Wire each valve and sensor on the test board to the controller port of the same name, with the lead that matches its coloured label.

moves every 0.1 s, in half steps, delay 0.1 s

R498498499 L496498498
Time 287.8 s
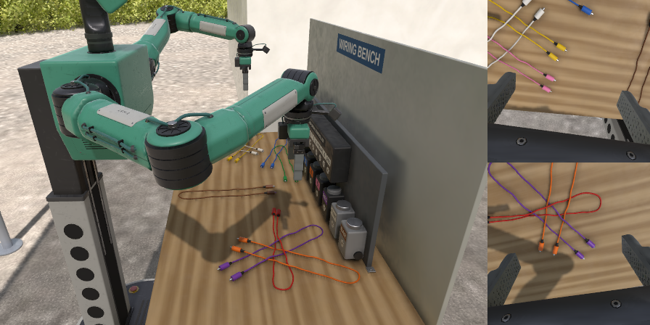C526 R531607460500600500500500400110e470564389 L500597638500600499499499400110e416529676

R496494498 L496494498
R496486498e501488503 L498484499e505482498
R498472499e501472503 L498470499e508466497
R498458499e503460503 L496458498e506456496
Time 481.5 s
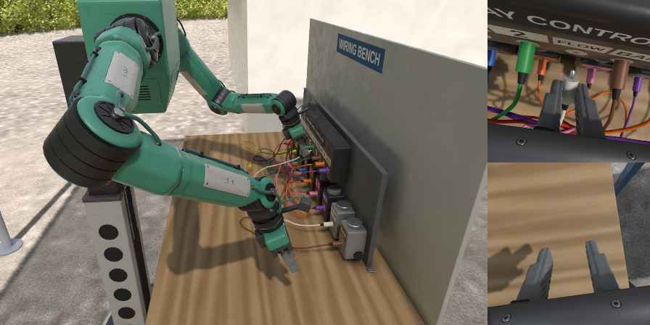C526 R527650418542591503507500400036e446547364 L556641556542591503507500400015e473608624

hold
hold
L498498504
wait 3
L472502498498504500500e491498511
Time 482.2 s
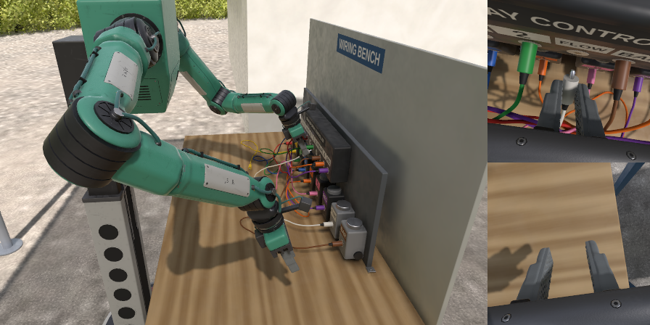C526 R527650418542591503507500400036e446547364 L556641557542591503507500400015e473608625

L440504492498508500500
L415508488500514500500
L401516483500516500500
L401526483500518500500
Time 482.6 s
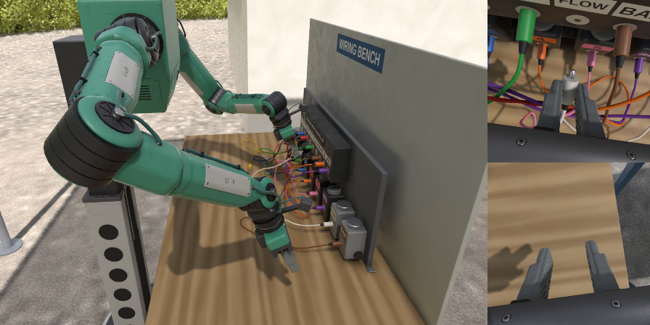C526 R527650418542591503507500400036e446547364 L545642555542591500501500400015e467609629

L407538482500520502500
L417550482500522502500e454506523
L425560485500522500500e458504523
L431566485498520500500e459504519
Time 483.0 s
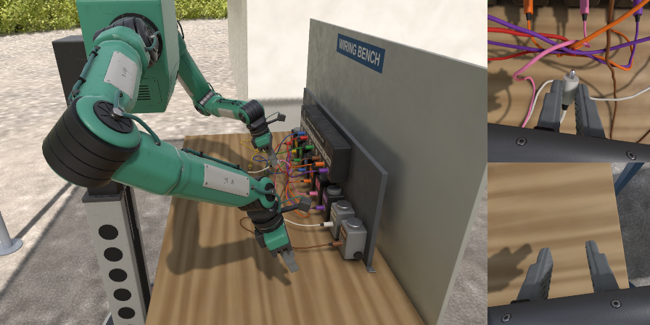C526 R526650418542591503507500400036e446547364 L525650551542591494487500401015e456612634

L437570486498520500500
L443572486500520500500
L447574488500518500500
L458574493500514500500
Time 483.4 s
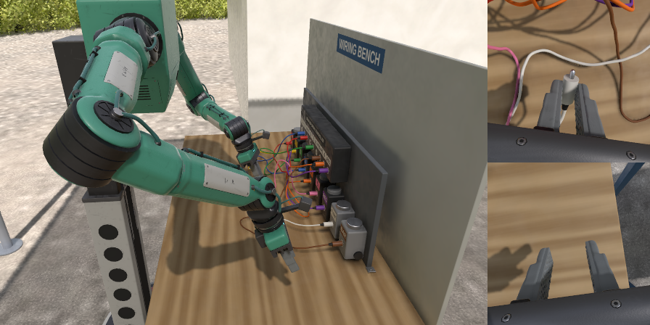C526 R527649418542591503507500400036e446547364 L512665547541591488472500404015e447613637

L470570496500508500500
L480558497
L488546499
L494534502e500502496
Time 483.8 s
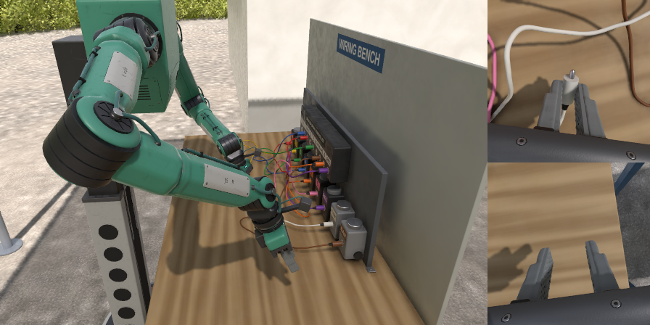C526 R527650418542591503507500400036e446547364 L505680546540591485465500406015e442615635

L498524502498502500500
L498520502
L498520502500500500510
L496518502500500500504
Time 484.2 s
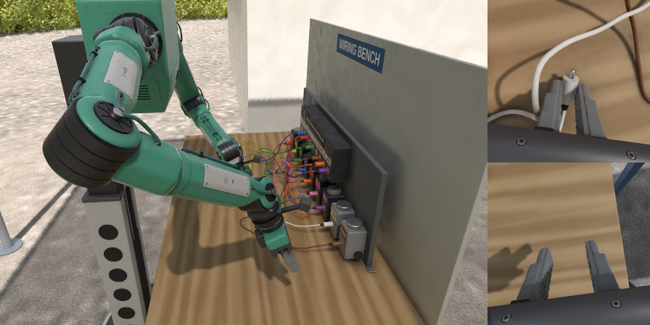C526 R527650418542591503507500400036e446547364 L505686545539591484464499407015e442615635

L494514504
hold
hold
L498500502
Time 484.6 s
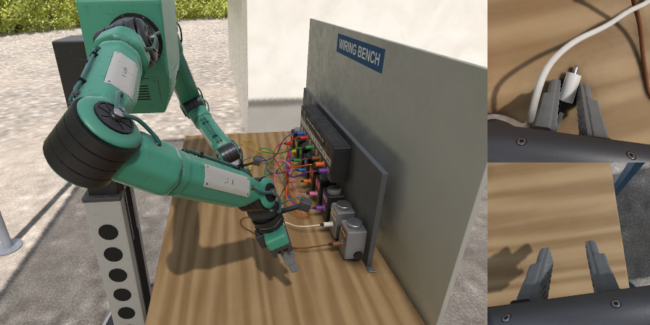C526 R527650418542591503507500400036e446547364 L504689546539591484464499407019e441616634

L500502502500498500491
L500502500500498500481
L500500500500500500500
hold
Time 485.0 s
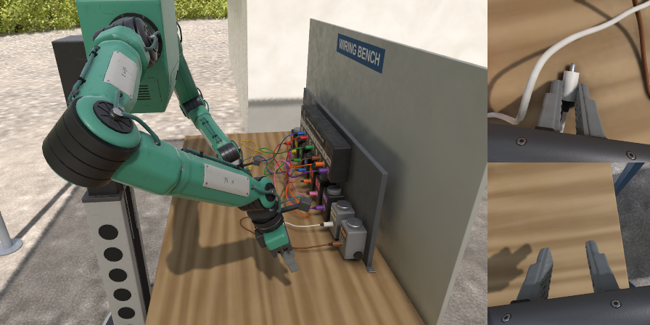C526 R526649418542591503507500400036e446547364 L504689546539591485465499406014e441616634

hold
L498500502
hold
L498496502
L498472502
L500440502
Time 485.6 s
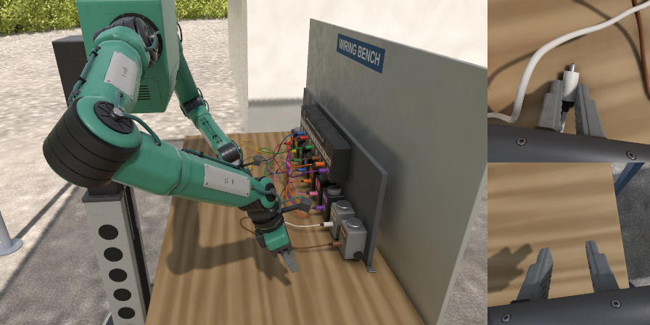C526 R527650418542591503507500400036e446547364 L504689545539591485465499406014e441616634

L502412502500498500500
L508396505500496500500e521486517
L518392507500492500500e529486512
L527394510500488500500e534488504
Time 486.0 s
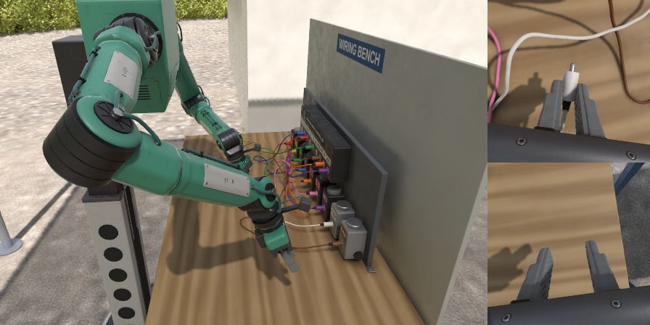C526 R527650418542591503507500400036e446547364 L505671546540591485466499406014e443613638

L537398513500486500500e538492495
L549402515500482500500e545494489
L561410518500478500500e551494479
L573420521500474500500e556494474
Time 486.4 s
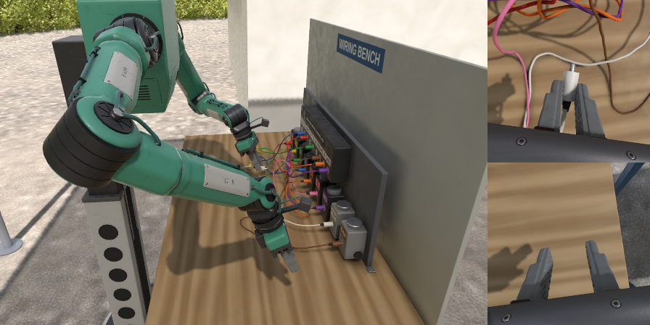C526 R527650418542591503507500400036e446547364 L513649548541591489476499403014e451611637

L585442524500472500500e556494470
L595462524500470498500e556494468
L593484522500474498500e548494469
L585502520500480498500e540494471
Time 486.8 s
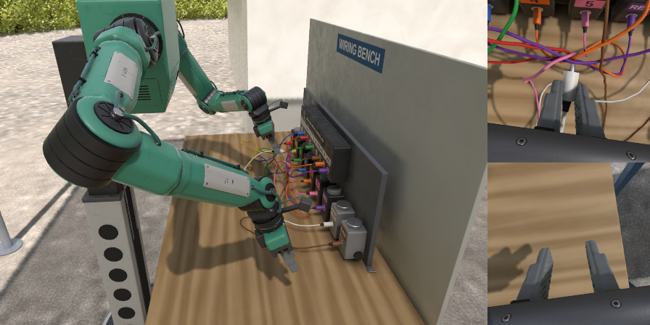C526 R527650418542591503507500400036e446547364 L532636553542591498497499400014e463610632

L575512515500488500500e534492476
L567516511500494500500
L557518510
L546516507
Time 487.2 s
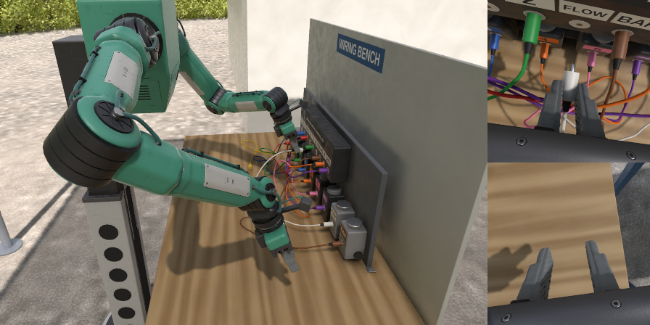C526 R527650418542591503507500400036e446547364 L549639556541591503507500400014e471608626

L524508504500500498500
hold
hold
hold
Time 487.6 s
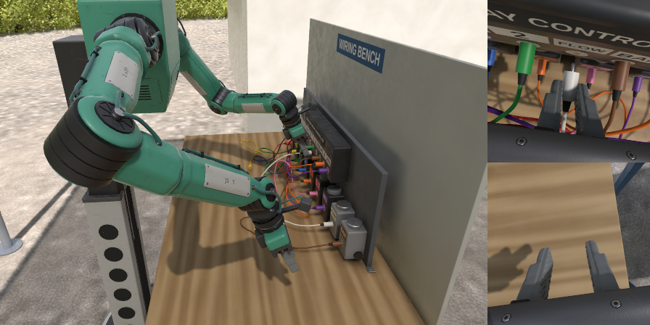C526 R527650418542591503507500400036e446547364 L556641556542591503507500400014e473608624

hold
hold
L500500502
L504500502
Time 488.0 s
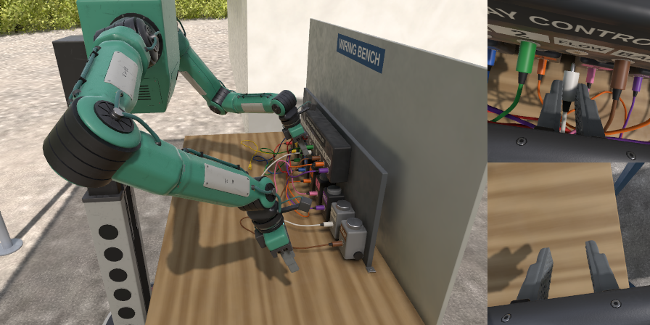C526 R527650418542591503507500400036e446547364 L556641556542591503507500400014e473608624

L510498501
L512498501
L514498501
L514498503
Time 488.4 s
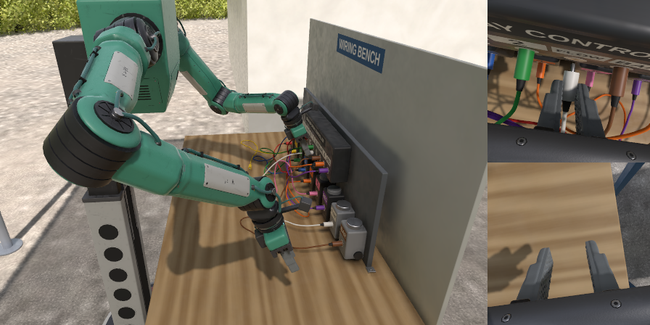C526 R527650418542591503507500400036e446547364 L558641556542591503508500400014e474607623

L518498503
L530498504
L538500507
L534500506
